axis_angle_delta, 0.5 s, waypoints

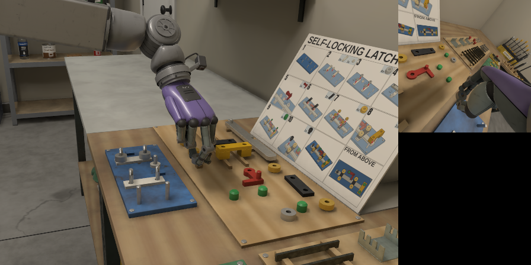R 442 556 77, 0 1 -100, 98 -19 0, 17, tips 15 31 122, 24 64 123, 6 63 123, -8 28 65, -17 31 56. Base. Camera 907 59 376, -64 68 -35, 72 69 3

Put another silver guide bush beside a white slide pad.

position: -8.8 -7.2 -0.7; rotation: -0.67 0.73 -0.15 0.4; gripper: 0.3; thumb: 0.2 1.1 -0.3; index: -0.1 -0.6 -0.1; middle: 0.0 -0.6 -0.2; ring: 0.0 0.0 -0.2; little: 0.0 0.0 0.1
base: 0.0 0.0 0.0
